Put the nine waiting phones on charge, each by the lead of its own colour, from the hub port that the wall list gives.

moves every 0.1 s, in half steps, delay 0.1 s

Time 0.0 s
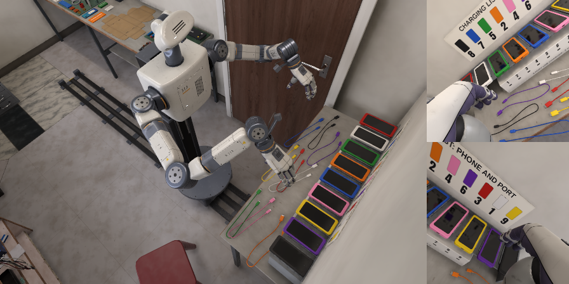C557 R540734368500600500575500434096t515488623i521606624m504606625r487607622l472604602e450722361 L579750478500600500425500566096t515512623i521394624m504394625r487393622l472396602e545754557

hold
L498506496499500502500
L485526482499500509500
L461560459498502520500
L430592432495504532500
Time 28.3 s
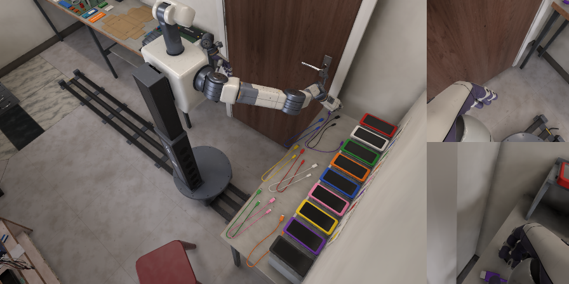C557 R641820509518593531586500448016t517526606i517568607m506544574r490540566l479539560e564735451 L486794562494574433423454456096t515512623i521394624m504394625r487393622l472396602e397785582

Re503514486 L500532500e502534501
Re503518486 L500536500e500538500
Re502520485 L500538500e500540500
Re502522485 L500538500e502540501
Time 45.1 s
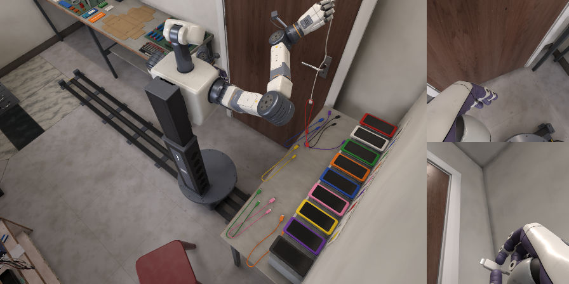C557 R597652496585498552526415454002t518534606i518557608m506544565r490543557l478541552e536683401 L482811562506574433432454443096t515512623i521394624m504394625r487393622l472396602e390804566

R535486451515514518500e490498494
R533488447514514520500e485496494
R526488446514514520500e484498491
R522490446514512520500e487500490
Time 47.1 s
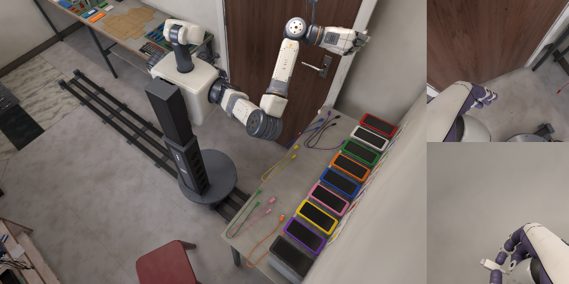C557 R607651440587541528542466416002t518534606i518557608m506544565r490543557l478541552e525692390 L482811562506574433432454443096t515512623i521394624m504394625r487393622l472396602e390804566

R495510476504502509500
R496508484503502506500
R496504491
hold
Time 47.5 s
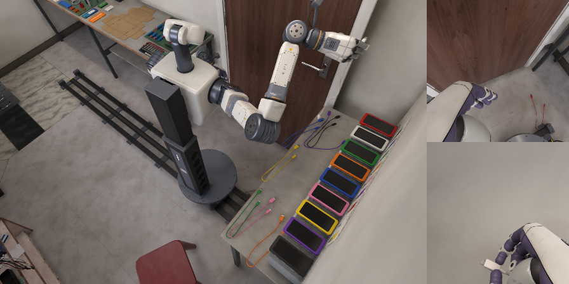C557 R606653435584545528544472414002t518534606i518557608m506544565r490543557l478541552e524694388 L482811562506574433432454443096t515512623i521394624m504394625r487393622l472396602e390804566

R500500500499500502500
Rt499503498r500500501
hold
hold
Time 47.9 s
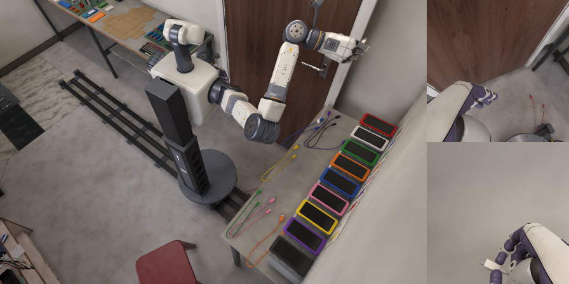C557 R605653434584546528544473414002t518534606i518557608m506544565r490543557l478541552e523694388 L482811562506574433432454443096t515512623i521394624m504394625r487393622l472396602e390804566

hold
hold
hold
hold
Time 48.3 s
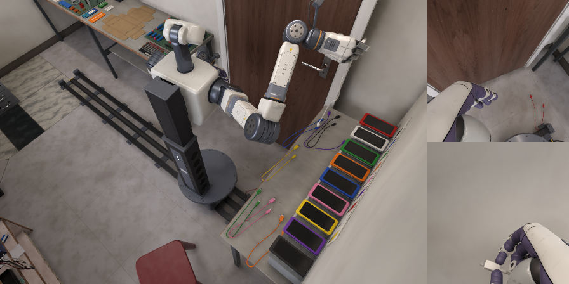C557 R605653434584546528544473414002t517534606i518557609m506544565r490543558l479541552e523693388 L482811562506574433432454443096t515512623i521394624m504394625r487393622l472396602e390804566

hold
hold
hold
hold
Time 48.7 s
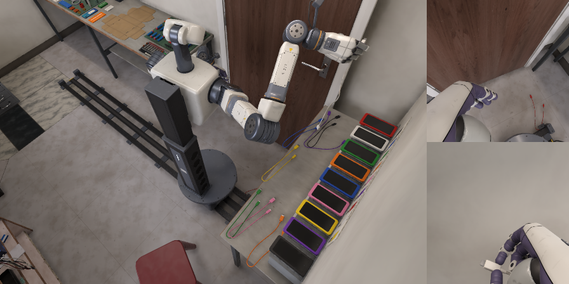C557 R605653434584546528544472414002t517534606i518557609m506544565r490543558l479541552e523693388 L482811562506574433432454443096t515512623i521394624m504394625r487393622l472396602e390804566

hold
hold
hold
hold
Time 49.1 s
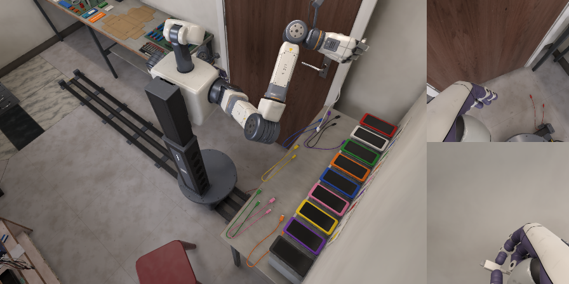C557 R605653434584546528544472414002t517534606i518557609m506544565r490543558l479541552e523693388 L482811562506574433432454443096t515512623i521394624m504394625r487393622l472396602e390804566

hold
hold
hold
hold
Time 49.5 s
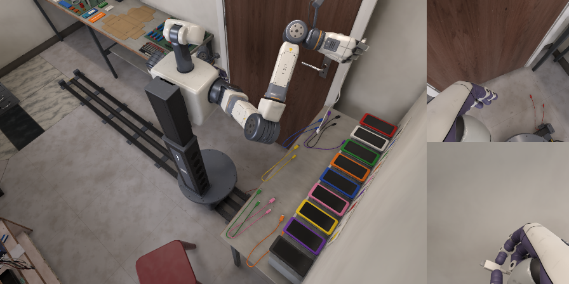C557 R605653434584546528544472414002t517534606i518557609m506544565r490543558l479541552e523693388 L482811562506574433432454443096t515512623i521394624m504394625r487393622l472396602e390804566

hold
hold
hold
hold
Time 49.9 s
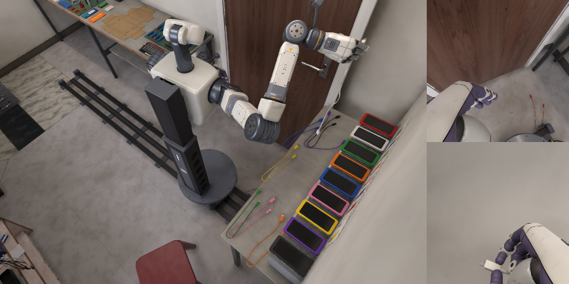C557 R605653434584546528544472414002t517534606i518557609m506544565r490543558l479541552e523693388 L482811562506574433432454443096t515512623i521394624m504394625r487393622l472396602e390804566

hold
hold
hold
hold
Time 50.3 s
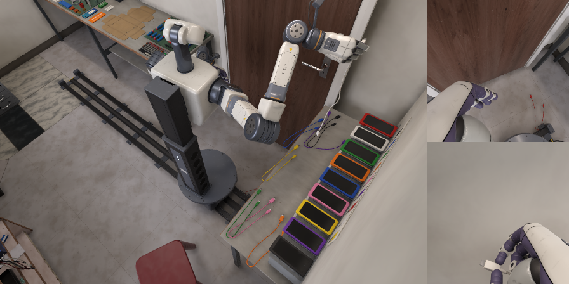C557 R605653434584546528544472414002t517534606i518557609m506544565r490543558l479541552e523693388 L482811562506574433432454443096t515512623i521394624m504394625r487393622l472396602e390804566

hold
hold
hold
hold
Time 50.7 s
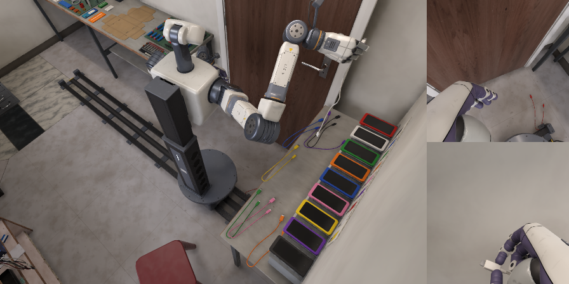C557 R605653434584546528544472414002t517534606i518557609m506544565r490543558l479541552e523693388 L482811562506574433432454443096t515512623i521394624m504394625r487393622l472396602e390804566

hold
hold
hold
hold
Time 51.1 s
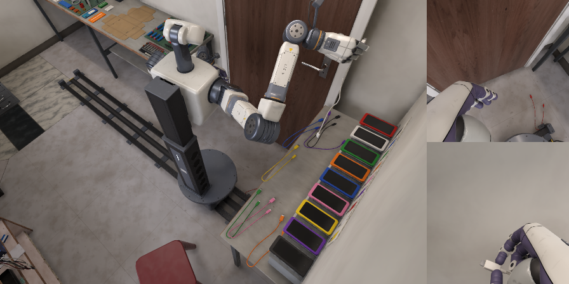C557 R605653434584546528544472414002t517534606i518557609m506544565r490543558l479541552e523693388 L482811562506574433432454443096t515512623i521394624m504394625r487393622l472396602e390804566

hold
hold
hold
hold
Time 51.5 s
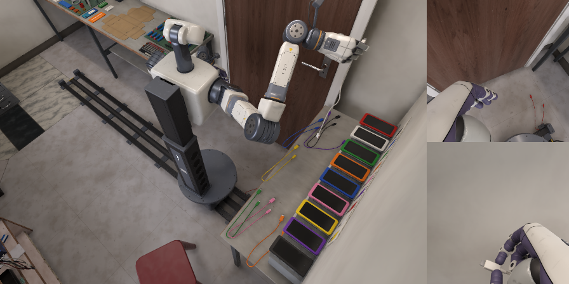C557 R605653434584546528544472414002t517534606i518557609m506544565r490543558l479541552e523693388 L482811562506574433432454443096t515512623i521394624m504394625r487393622l472396602e390804566

hold
hold
hold
R500496504494508494500
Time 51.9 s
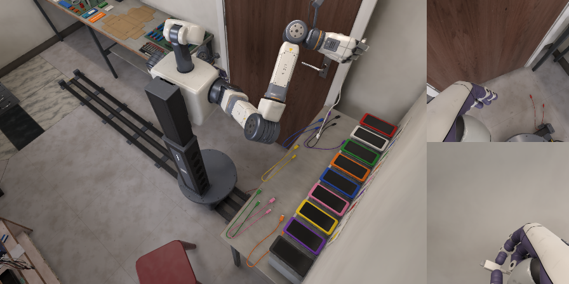C557 R605653434584546528544472414002t517534606i518557609m506544565r490543558l479541552e523693388 L482811562506574433432454443096t515512623i521394624m504394625r487393622l472396602e390804566

R502492508487516486500
R503490511484520484500
R503490511484520484500e504478514
R504490509486520485500e517486514
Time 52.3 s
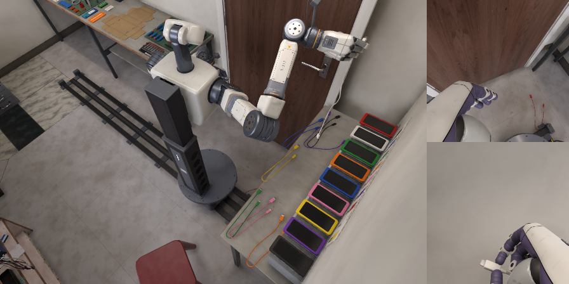C557 R606652435589542517534463413002t517534606i518557609m506544565r490543558l479541552e523690390 L482811562506574433432454443096t515512623i521394624m504394625r487393622l472396602e390804566

R505490507486520485500e517484514
R507490508486520485500
R504490509484520484500
R502490508484520484500
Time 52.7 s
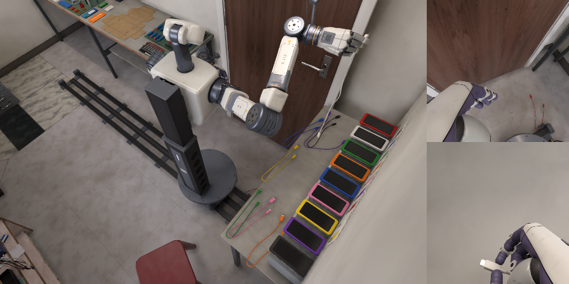C557 R607649436595532500516451414002t517534606i518557609m506544565r490543558l479541552e525686393 L482811562506574433432454443096t515512623i521394624m504394625r487393622l472396602e390804566

R502492508486518485500
R503496506492512491500
hold
hold
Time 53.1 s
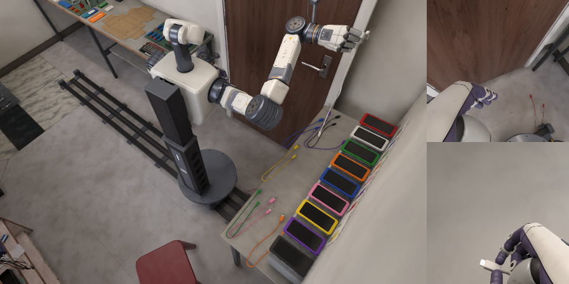C557 R608647437596522485501442418002t517534606i518557609m506544565r490543558l479541552e525681396 L482811562506574433432454443096t515512623i521394624m504394625r487393622l472396602e390804566

R499498497500500500500
hold
R500500500
hold
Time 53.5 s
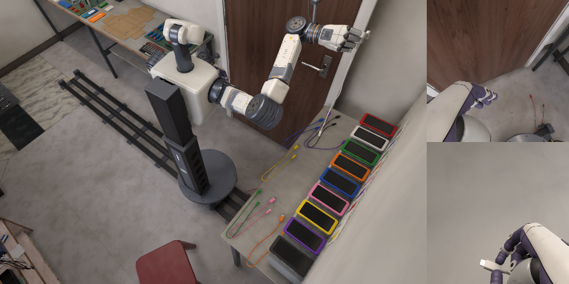C557 R608647437596522485500442418002t517534606i518557609m506544565r490543558l479541552e525681397 L482811562506574433432454443096t515512623i521394624m504394625r487393622l472396602e390804566

hold
hold
hold
R513504505t500503499i501495497
R528508511498500499500
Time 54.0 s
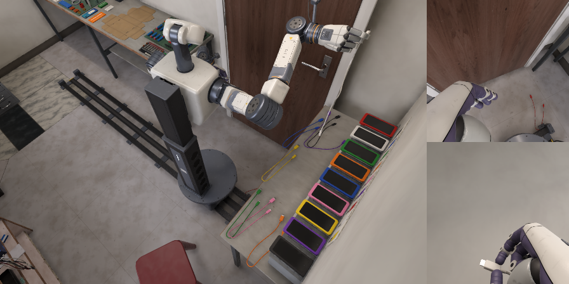C557 R608647437596522485500443418002t517534606i518557609m506544565r490543558l479541552e525681396 L482811562506574433432454443096t515512623i521394624m504394625r487393622l472396602e390804566

R535512515
R535512515498498499500e517494514
R533510514
R530508515498498499500
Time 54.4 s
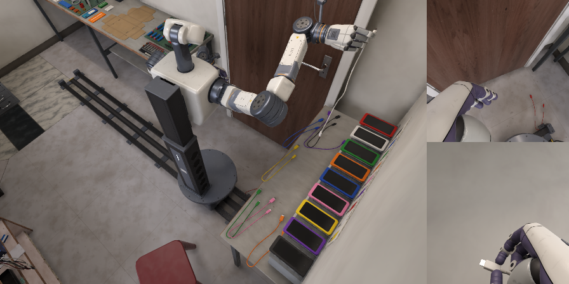C557 R615649440597521485500442419002t517534607i518557608m506544565r490543558l479541552e529680399 L482811562506574433432454443096t515512623i521394624m504394625r487393622l472396602e390804566

R532510516
R533510514
R535510515498498499500
R533510514
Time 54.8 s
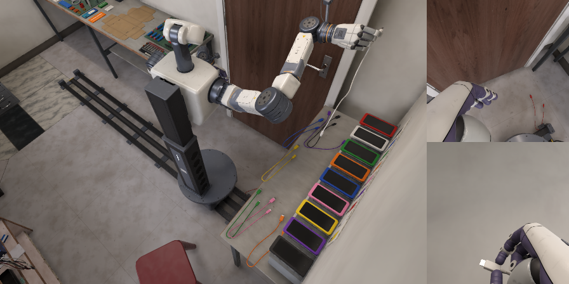C557 R623651444597521486501441419002t517534607i518557608m506544565r490543558l479541552e535680403 L482811562506574433432454443096t515512623i521394624m504394625r487393622l472396602e390804566

R533508514498498499500
R531508513e515494518
R532510516498498499500
R530510515
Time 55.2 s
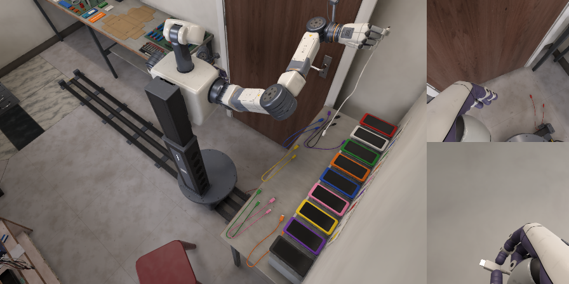C557 R629653446597520487501440420002t517534607i518557608m506544565r490543558l479541552e538680405 L482811562506574433432454443096t515512623i521394624m504394625r487393622l472396602e390804566

R520506509
hold
hold
hold
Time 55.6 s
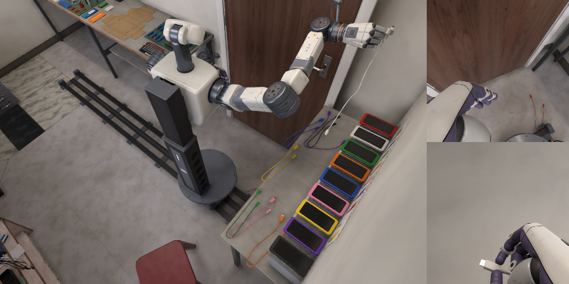C557 R632654448597520487502440420002t517534607i518557608m506544565r490543558l479541552e541680407 L482811562506574433432454443096t515512623i521394624m504394625r487393622l472396602e390804566

hold
hold
hold
hold
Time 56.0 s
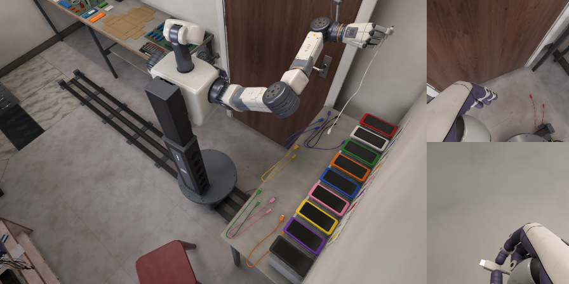C557 R632654448597520487502440420002t517534607i518557608m506544565r490543558l479541552e541680407 L482811562506574433432454443096t515512623i521394624m504394625r487393622l472396602e390804566

R499500502499500502500
R498500508495494504500e482486499
R494504515490486510500e461472496
R488508516487480515500e444466493
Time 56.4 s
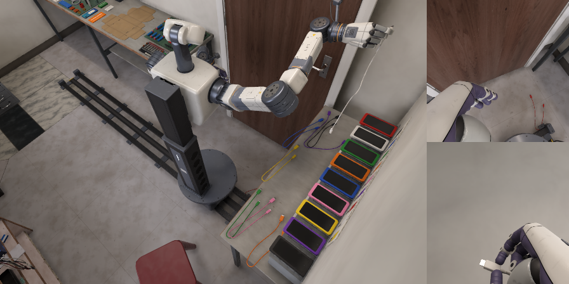C557 R632655450597523491507437423002t517534607i518557608m506544565r490543558l479541552e537677407 L482811562506574433432454443096t515512623i521394624m504394625r487393622l472396602e390804566

R487512511488482516500t500504498e446470494
R490510506494488510500i501494497r500500499e463482497
Ri501495497m500500499
Rt500503498
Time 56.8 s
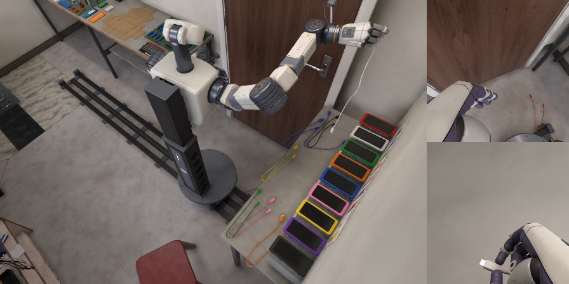C557 R629657452596529498519434427002t517534606i518557608m506544565r490543558l479541552e530673406 L481811562506574433432454443096t515512623i521394624m504394625r487393622l472396602e390804566

Rm500501500
Rm500500501
hold
hold
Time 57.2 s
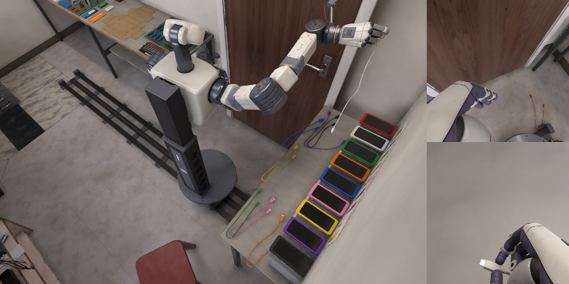C557 R630657452596530498519434427002t517534606i518557608m506545565r490542557l479541552e529673406 L482811562506574433432454443096t515512623i521394624m504394625r487393622l472396602e390804566

R498498499
hold
hold
hold
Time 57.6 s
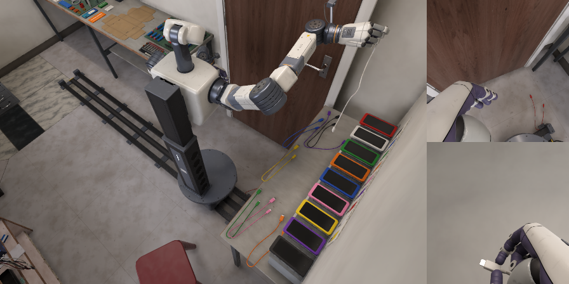C557 R630656452596530498519434427002t517534606i518557608m506544565r490542557l479541552e529673406 L482811562506574433432454443096t515512623i521394624m504394625r487393622l472396602e390804566

hold
hold
hold
hold
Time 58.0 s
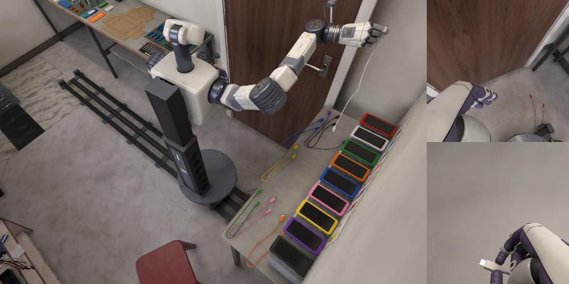C557 R630656452596530498519434427002t517534606i518557608m506544565r490542557l479541552e529673406 L482811562506574433432454443096t515512623i521394624m504394625r487393622l472396602e390804566

hold
hold
hold
hold
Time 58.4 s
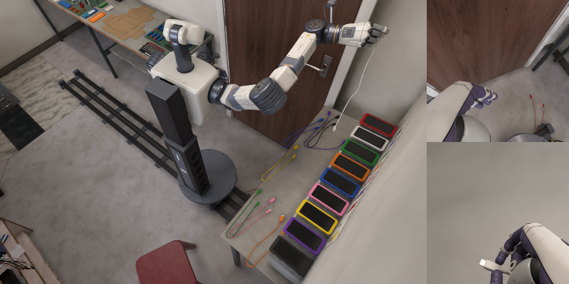C557 R630656452596530498519434427002t517534606i518557608m506544565r490542557l479541552e529673406 L482811562506574433432454443096t515512623i521394624m504394625r487393622l472396602e390804566

hold
hold
hold
hold
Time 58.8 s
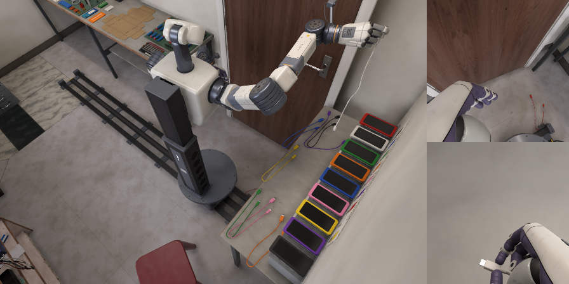C557 R630656452596530498519434427002t517534606i518557608m506544565r490542557l479541552e529673406 L482811562506574433432454443096t515512623i521394624m504394625r487393622l472396602e390804566

hold
hold
hold
hold
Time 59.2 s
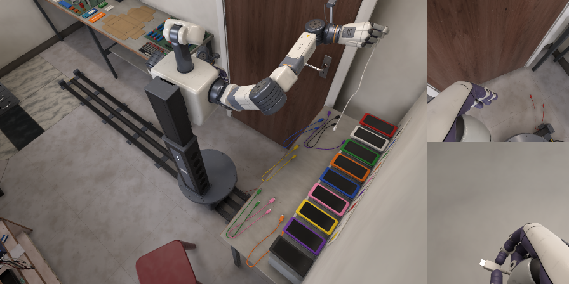C557 R630656452596530498519434427002t517534606i518557608m506544565r490542557l479541552e529673406 L482811562506574433432454443096t515512623i521394624m504394625r487393622l472396602e390804566

hold
hold
R498500496
R492500493e503514486
R486500488e505522480
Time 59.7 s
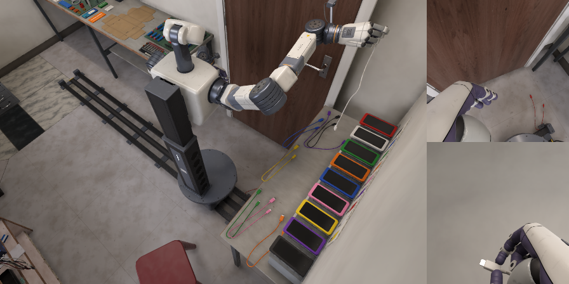C557 R629656451596530498519434427002t517534606i518557608m506544565r490542557l479541552e529673406 L482811562506574433432454443096t515512623i521394624m504394625r487393622l472396602e390804566

R482502483e502526476
R477502480e501532470
R472502477499500502500e503540467
R468510472497502510500e506548466
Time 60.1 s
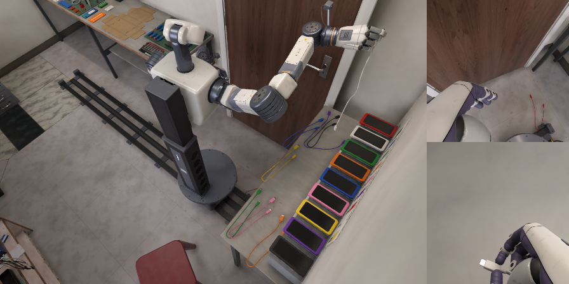C557 R626657448596530498519434427002t517534606i518557608m506544565r490542557l479541552e529678401 L482811562506574433432454443096t515512623i521394624m504394625r487393622l472396602e390804566

R463522467496506519500e495538472
R456528463495508525500
R451528460495508525500e474520473
R444528456495506525500t500504498e477532468
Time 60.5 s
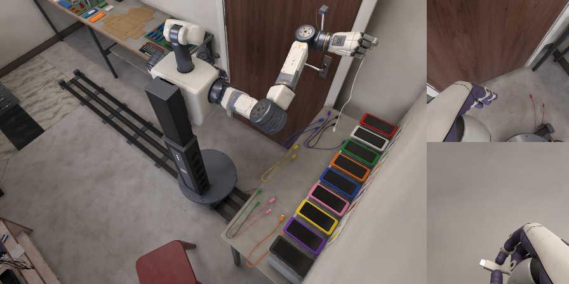C557 R618661441592540494524435428002t517534606i518557608m506544565r490542557l479541552e528686395 L482811562506574433432454443096t515512623i521394624m504394625r487393622l472396602e390804566

R443532451494506527500t500505498i501494497m500500499
R441532446494508527500t500506497i501493496r499500499l500501499
R437530445495508525500i501492496m500501498
R437528450495506525500t501507496i502491495e464532475
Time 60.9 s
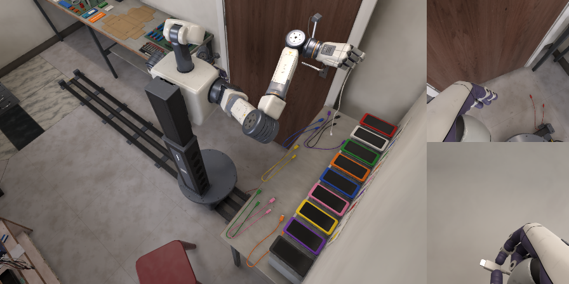C557 R606668431583555488532437430002t517534606i518557608m506544564r490542557l478541552e521691388 L482811562506574433432454443096t515512623i521394624m504394625r487393622l472396602e390804566

R440530452494506527500t501508496r500501499e474536476
R450536455494506527500
R457542459495508525500
R461552468497506521500t500507497i501493496
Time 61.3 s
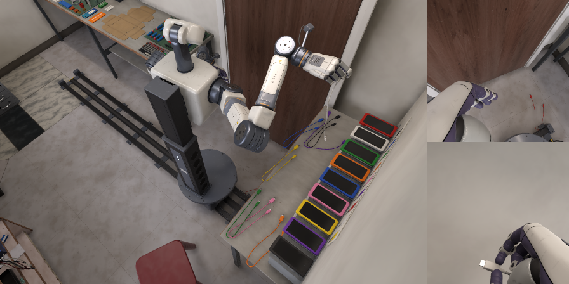C557 R593675421571568482540440431002t517534606i519556609m506545563r490543556l478542551e513698383 L482811562506574433432454443096t515512623i521394624m504394625r487393622l472396602e390804566

R466564476498506520500t500507496i501492495
R476578482501504514500t500507497
R485590487503502511500
R493594496505500507500t501508496i502491495e480546486
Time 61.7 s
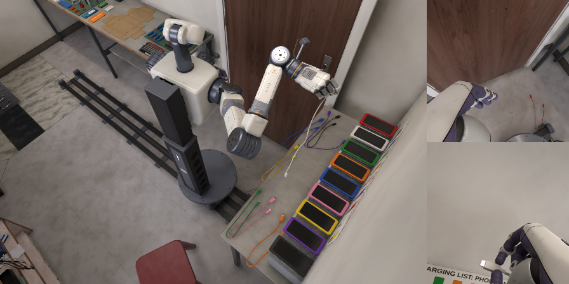C557 R586688415561577479545445430002t517534606i519556609m506545563r490543556l478542551e507705380 L482811562506574433432454443096t515512623i521394624m504394625r487393622l472396602e390804566

R500594504508500507500e485540489
R506590513509500508500
R514586520511500509500
R525582526511500509500
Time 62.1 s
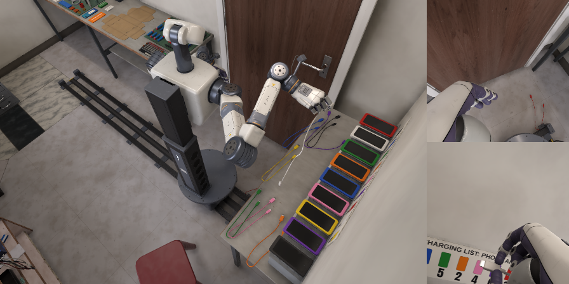C557 R585708415557580483548451427002t517534606i520556609m506545563r490543556l478542551e504714377 L482811562506574433432454443096t515512623i521394624m504394625r487393622l472396602e390804566

R530578531512500507500e532502505
R535574536512500507500t500505497i500494496e536486509
R537572540511500509500t500503498i500496497
R540572543511500509500t500504498i500495497m500500501
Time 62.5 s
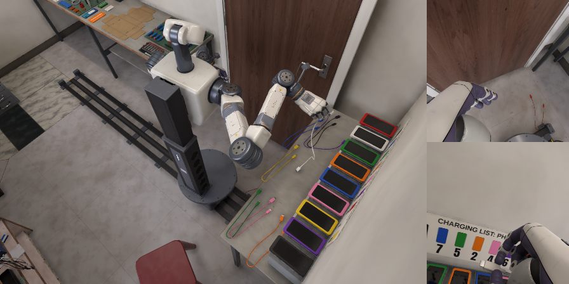C557 R591725422552585490550460423002t517534606i519556609m506545563r490543556l478542551e510714378 L482811562506574433432454443096t515512623i521394624m504394625r487393622l472396602e390804566

R543572545512500507500t500503498m500499501r500499501
R547570547512500507500m500499502l501499501
R547570547511500509500i501495497
R546568549511500509500r500500501
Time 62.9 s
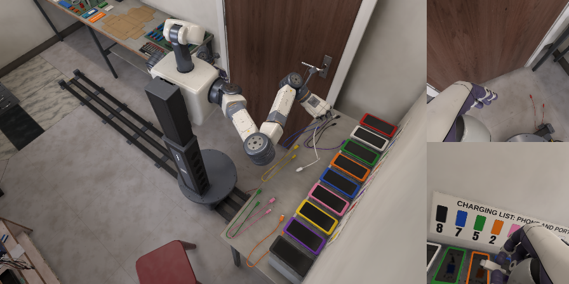C557 R601742433547588498552470420002t517534606i518557609m506544564r490542557l478541552e527715382 L482811562506574433432454443096t515512623i521394624m504394625r487393622l472396602e390804566

R546568549510500506500
R546570549510500506500
R547570547510500506500
R547572547510500506500
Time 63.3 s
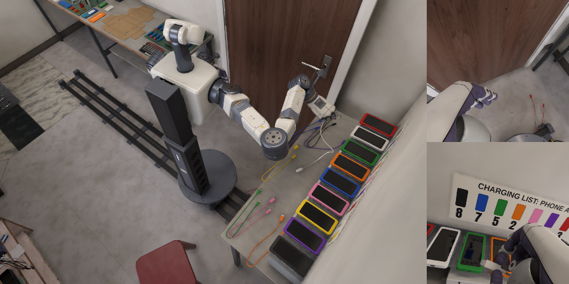C557 R609755442543590504553478418002t517534606i518557609m506544565r490542558l479541552e538717387 L482811562506574433432454443096t515512623i521394624m504394625r487393622l472396602e390804566

R547572547510500506500t500504498i501494497m500500499r500500499
R546574545509500505500t500505497i501493496l500501499
R545576542509500505500t501506497m500501499r500501498
R542578540509500505500t501507496i502492495m500501499
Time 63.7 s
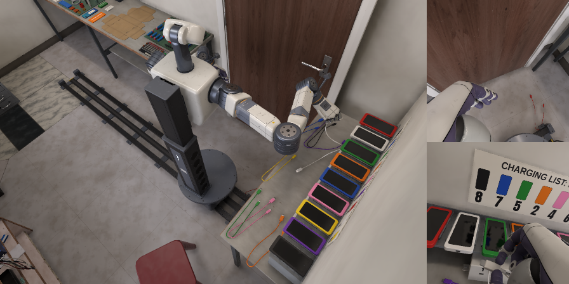C557 R619770452539592510554486417002t517534606i518557609m506544564r490542557l479541552e550720395 L482811562506574433432454443096t515512623i521394624m504394625r487393622l472396602e390804566

R543580538507500504500t501508496i502491495
R542580536505500503500
R542582536507500504500
R541582533507500504500
